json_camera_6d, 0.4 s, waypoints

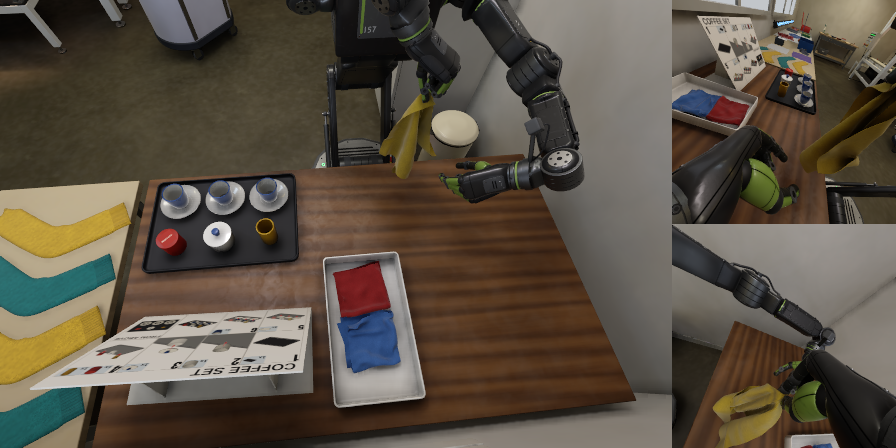R 196 -274 647, 0 45 89, 96 26 -12, 0, tips 6 45 122, 18 45 123, 6 45 63, -10 43 56, -22 41 51. L 284 -129 747, -29 -35 89, 85 -53 7, 21, tips 15 -22 124, 16 -72 126, 6 -43 75, -10 -40 66, -21 -39 60. Base. Camera 802, 1 -44 -90
{"right": {"position": [0.196, -0.274, 0.647], "rotation": [0.284, -0.855, 0.433, 0.959, 0.255, -0.124], "gripper": 0.000, "thumb": [0.006, 0.045, 0.122], "index": [0.018, 0.045, 0.123], "middle": [0.006, 0.045, 0.063], "ring": [-0.010, 0.043, 0.056], "little": [-0.022, 0.041, 0.051]}, "left": {"position": [0.284, -0.129, 0.747], "rotation": [-0.444, -0.773, -0.453, 0.846, -0.528, 0.072], "gripper": 0.021, "thumb": [0.015, -0.022, 0.124], "index": [0.016, -0.072, 0.126], "middle": [0.006, -0.043, 0.075], "ring": [-0.010, -0.040, 0.066], "little": [-0.021, -0.039, 0.060]}, "base": [0.000, 0.000, 0.000]}

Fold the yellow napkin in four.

{"right": {"position": [0.196, -0.274, 0.647], "rotation": [0.284, -0.855, 0.434, 0.959, 0.256, -0.123], "gripper": 0.000, "thumb": [0.017, 0.057, 0.117], "index": [0.020, 0.031, 0.117], "middle": [0.006, 0.045, 0.063], "ring": [-0.010, 0.043, 0.055], "little": [-0.021, 0.041, 0.051]}, "left": {"position": [0.279, -0.139, 0.743], "rotation": [-0.584, -0.603, -0.543, 0.757, -0.646, -0.097], "gripper": 0.021, "thumb": [0.015, -0.021, 0.124], "index": [0.015, -0.072, 0.126], "middle": [0.006, -0.044, 0.074], "ring": [-0.010, -0.040, 0.066], "little": [-0.021, -0.039, 0.060]}, "base": [0.000, 0.000, 0.000]}
